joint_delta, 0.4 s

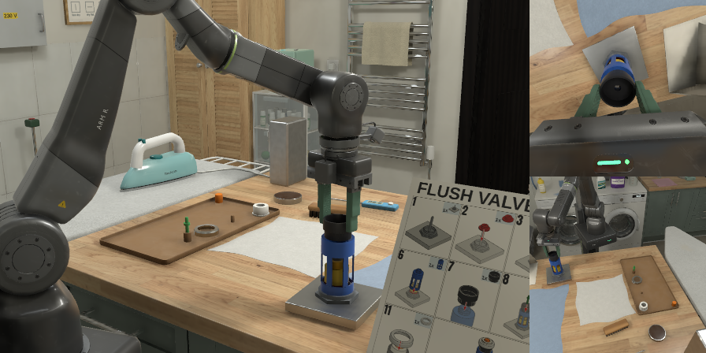R joints 42 35 78 0 67 166, 399 -399 1026, 0 0 -100, -47 -88 0, 53. Torso joints 472. Base. Camera -639 -662 1395, 90 35 -26, 36 -93 -1

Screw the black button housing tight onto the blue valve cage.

R501501497504505497513 B500500500
